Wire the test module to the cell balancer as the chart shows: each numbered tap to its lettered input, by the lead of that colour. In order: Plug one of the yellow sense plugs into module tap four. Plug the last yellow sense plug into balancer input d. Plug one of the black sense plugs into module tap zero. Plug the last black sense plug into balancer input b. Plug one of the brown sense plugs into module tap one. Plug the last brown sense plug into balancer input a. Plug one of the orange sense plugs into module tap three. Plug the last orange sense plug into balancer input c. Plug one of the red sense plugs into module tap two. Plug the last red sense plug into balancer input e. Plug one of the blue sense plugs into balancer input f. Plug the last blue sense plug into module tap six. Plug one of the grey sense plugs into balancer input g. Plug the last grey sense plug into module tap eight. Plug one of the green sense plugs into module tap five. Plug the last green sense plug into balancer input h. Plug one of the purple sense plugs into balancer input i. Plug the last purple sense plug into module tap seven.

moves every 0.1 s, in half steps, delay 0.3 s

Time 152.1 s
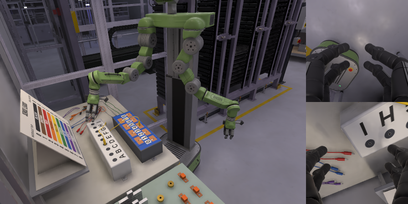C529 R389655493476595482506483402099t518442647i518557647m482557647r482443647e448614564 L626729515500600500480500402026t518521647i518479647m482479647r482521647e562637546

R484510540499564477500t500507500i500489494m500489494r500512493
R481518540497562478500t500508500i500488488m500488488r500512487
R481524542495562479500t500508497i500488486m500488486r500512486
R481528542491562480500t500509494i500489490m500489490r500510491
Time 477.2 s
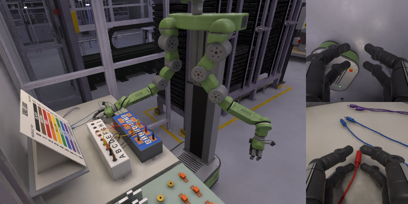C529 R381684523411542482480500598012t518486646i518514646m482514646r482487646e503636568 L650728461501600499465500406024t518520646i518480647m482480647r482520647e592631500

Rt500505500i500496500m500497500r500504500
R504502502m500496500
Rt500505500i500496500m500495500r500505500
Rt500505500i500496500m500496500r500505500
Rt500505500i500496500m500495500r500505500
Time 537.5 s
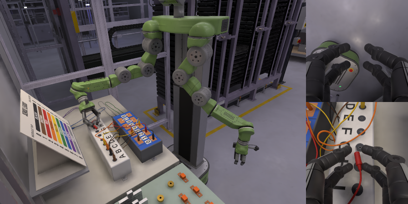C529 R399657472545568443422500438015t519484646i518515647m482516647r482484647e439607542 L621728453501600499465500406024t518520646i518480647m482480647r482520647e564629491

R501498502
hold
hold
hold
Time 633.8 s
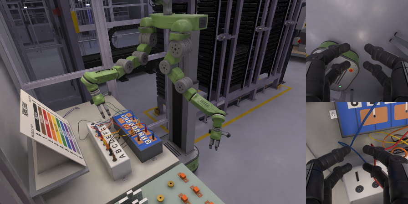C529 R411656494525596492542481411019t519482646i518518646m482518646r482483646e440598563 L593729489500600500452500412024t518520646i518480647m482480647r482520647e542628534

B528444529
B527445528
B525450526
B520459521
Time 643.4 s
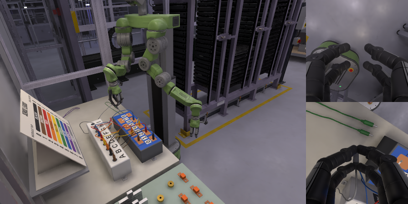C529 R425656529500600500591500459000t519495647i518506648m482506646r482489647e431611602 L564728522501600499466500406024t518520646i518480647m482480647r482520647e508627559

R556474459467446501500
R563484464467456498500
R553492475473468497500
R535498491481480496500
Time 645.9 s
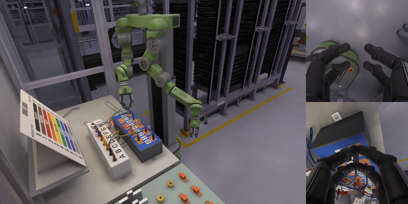C529 R445657515509590458598500522000t519495647i518506648m482505646r482489647e436629613 L565728522501600499466500406024t518520646i518480647m482480647r482520647e508627559

R499516503t500517491i500475486m500478488r500524488
R498522504i500475485
R498530504t500517491r500524488
R498538504
R498540504
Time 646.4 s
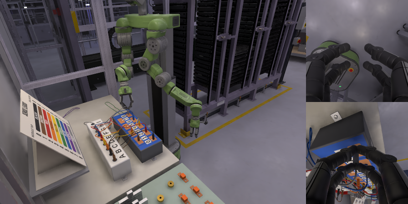C529 R445658515509590457598500522000t519495647i518506647m482505646r482489647e436629613 L565728522501600499466500406024t518520646i518480647m482480647r482520647e508627559

R498540504
hold
hold
hold
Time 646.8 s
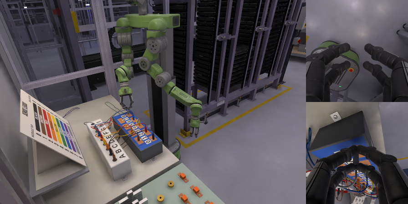C529 R445659515510589455598500521000t519495647i518505647m482506646r482489646e436630615 L565728522500600499466499406024t518520646i518480647m482480647r482520647e508627559

R500518500
R498512501t500513493i500480489m500482491r500520491
R498506501507500500500t500502497i500494495m500495497r500508497
R498500504t500491499i500507499m500507500r500497500
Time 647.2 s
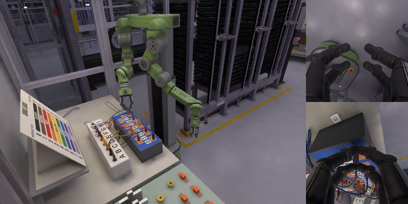C529 R444660515509589455598500522000t519495647i518505647m482506646r482489646e436630615 L565728522500600499466499406024t518520646i518480647m482480647r482520647e508627559

R496500515t500489500i500510500m500510501r500494501
R492500527506504501500m500511501r500494501
R483496546513516498500m500506501e500498517
R476494560523530494500m500502500r500499500e496494512
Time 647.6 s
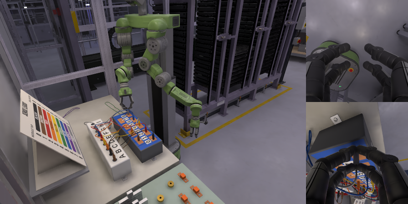C529 R444660515509590458598500521001t519491646i518508646m482509645r482488646e436630615 L565728522501600500466500406024t518520646i518480647m482480647r482520647e508627559

R472494568529540490500
R469494565534548486500
R469494558537552484500
R465492548537552479500
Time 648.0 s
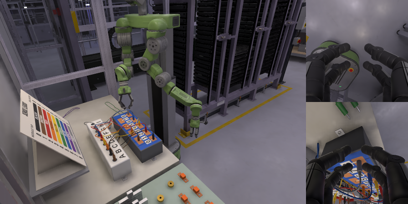C529 R441660526506594467600496507016t519484647i518515647m482517647r482484647e435628618 L565728522501600499466500406024t518520646i518480647m482480647r482520647e509626558

R461494539535552476500
R458494531531552474500
R455494526527550472500
R454494522526550470500
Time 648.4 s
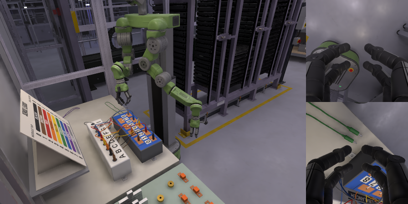C529 R435659536509598485596487474016t519484647i518516647m482516646r482484647e434622618 L565728522500600499466500406024t518520646i518480647m482480647r482520647e509626558

R454496517522550468500e471476486
R451496514518548466500e470492489
R450500512513548467500e469500494
R449502511511548466500
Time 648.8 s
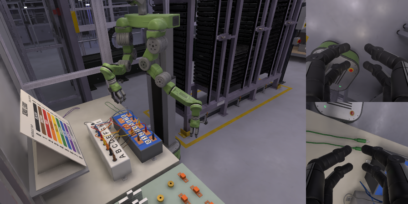C529 R426657542529596499572477434016t519484647i518516647m482516646r482484647e428613615 L565728522501600499466500406024t518520646i518480647m482480647r482520647e509626558

R450504508508548465500
R450506505505548465500
R451508502502548464500
R448512499497548463500
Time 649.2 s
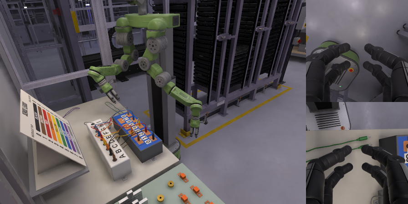C529 R417657544549587495543471414016t519484647i518516647m482516646r482484647e423612614 L564728522501600499466500406024t518520646i518480647m482480647r482520647e509626558

R451516492493548466500
R452518487492548467500
R455520480490544468500
R458524478490536475500
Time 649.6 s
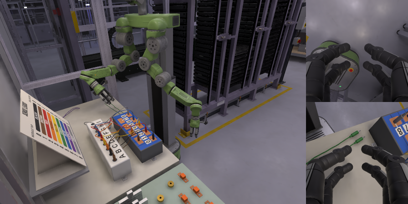C529 R407658544566572476502467406016t519484647i518516647m482516646r482484647e417613616 L564728522501600499466500406024t518520646i518480647m482480647r482520647e509626558

R468522481493522486500
R479518488497510495500
R491510494497504499500
R497504499
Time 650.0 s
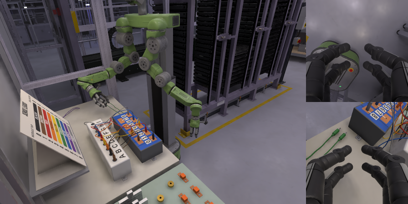C529 R398662539569554452466465412016t519484647i518516647m482516646r482484647e413618618 L564728522501600499466500406024t518520646i518480647m482480647r482520647e509626558

hold
hold
hold
hold
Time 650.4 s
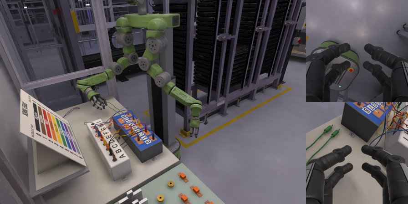C529 R394665537568551448461464415016t519484647i518516647m482516646r482484647e411619617 L564728522501600499466500406024t518520646i518480647m482480647r482520647e509626558

R503500501
hold
hold
hold
B498503500
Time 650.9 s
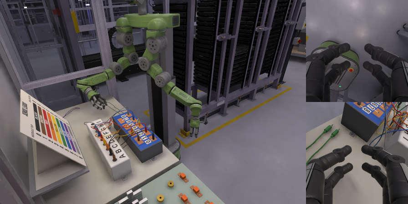C529 R395665537568551448461464415016t519484647i518516647m482516646r482484647e411619617 L564728522501600499466500406024t518520646i518480647m482480647r482520647e509626558

B490511499
B480522499
R510496500 B471533499
B465541499
B461545499
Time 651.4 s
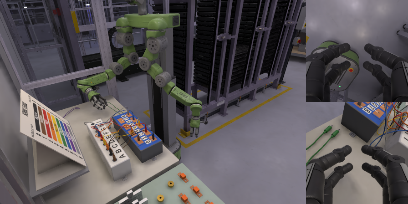C529 R397665537568551447461464415016t519484647i518516647m482516646r482484647e417619617 L567728521501600499466500406024t518520646i518480647m482480647r482520647e514626558

B461544499
B466539498
B473531498
B483520499
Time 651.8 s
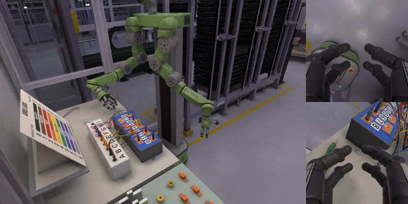C529 R418665534568551447461464415016t519484647i518516647m482516646r482484647e434619615 L587728519500600499465500406024t518520646i518480647m482480647r482520647e532626555

hold
hold
hold
hold
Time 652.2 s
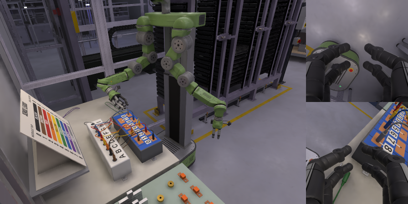C529 R436664533567552447461464415016t519484647i518516647m482516646r482484647e452619613 L605729516500600499465499406024t518520646i518480647m482480647r482520647e549626554

hold
hold
hold
hold
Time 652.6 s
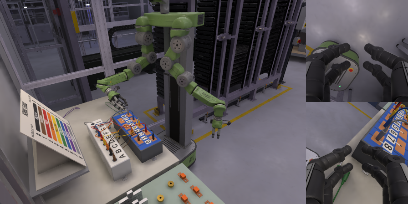C529 R434665533568551447461464415016t519484647i518516647m482516646r482484647e452619613 L604728516501600499465500406024t518520646i518480647m482480647r482520647e549626553

hold
hold
R498500501502504496500
R499502503505508494500
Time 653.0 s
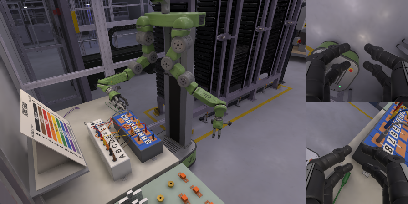C529 R435665532567551447461464415016t519484647i518516647m482516646r482484647e452619613 L605728516500600499465500406024t518520646i518480647m482480647r482520647e549626553

R496508505511516488500
R491518508515524483500
R488528511517530476500
R485536513517534471500
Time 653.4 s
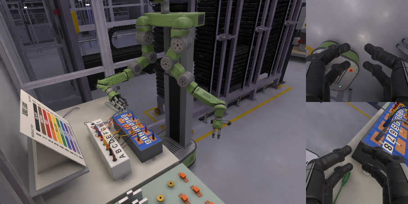C529 R435665532567551446458467416016t519484647i518516647m482516646r482484647e452619613 L604728516501600499465500406024t518520646i518480647m482480647r482520647e549626553

R486536515515532473500
R487532514512528475500
R491524511507520483500
R493516507505512489500
